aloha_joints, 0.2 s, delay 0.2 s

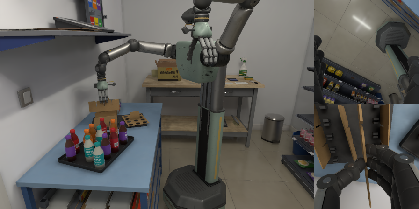R joints 104 25 -125 61 -64 29 50, 676 -255 192, 2 10 -99, 19 98 11, 0, tips 0 -9 144, 23 5 146, 0 5 146, -23 5 146. L joints 4 146 5 101 -85 57 -166, 385 458 541, 0 0 -100, 0 -100 0, 126, tips 0 76 145, 23 -74 147, 0 -74 147, -23 -74 147. Torso joints 836. Base. Camera 948 1180 636, -42 -85 -32, -90 45 -1
[0.062, 2.556, 0.091, 1.755, -1.482, 0.992, -2.890, 1.00, 0.000, 0.076, 0.145, 0.023, -0.074, 0.147, 0.000, -0.074, 0.147, -0.023, -0.074, 0.147, 1.810, 0.442, -2.183, 1.070, -1.124, 0.499, 0.870, 0.00, 0.000, -0.009, 0.144, 0.023, 0.005, 0.146, 0.000, 0.005, 0.146, -0.023, 0.005, 0.146, 0.836, 0.000, 0.000, 0.000]

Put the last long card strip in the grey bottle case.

[0.064, 2.550, 0.091, 1.762, -1.477, 0.986, -2.882, 1.00, 0.000, 0.076, 0.145, 0.023, -0.074, 0.147, 0.000, -0.074, 0.147, -0.023, -0.074, 0.147, 1.863, 0.624, -2.248, 1.154, -1.183, 0.521, 0.262, 0.00, 0.000, 0.014, 0.131, 0.023, -0.008, 0.140, 0.000, -0.008, 0.140, -0.023, -0.008, 0.140, 0.838, 0.000, 0.000, 0.000]
